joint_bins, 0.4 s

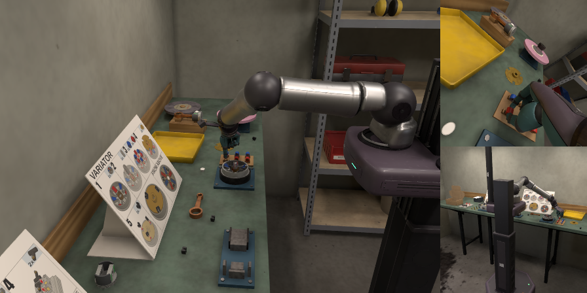R joints -7 84 -57 82 48 26 44, 530 -349 45, 0 0 -100, 0 -100 0, 1, tips 15 35 124, 16 59 125, 6 44 70, -10 40 63, -21 39 56. Torso joints 842. Base. Camera 443 925 709, 8 -89 -44, -100 -9 0

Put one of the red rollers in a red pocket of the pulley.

89 122 97 152 124 178 176 0 128 128 128 128 128 128 128 128 126 128 128 126 128 128 127 128 128 128 128
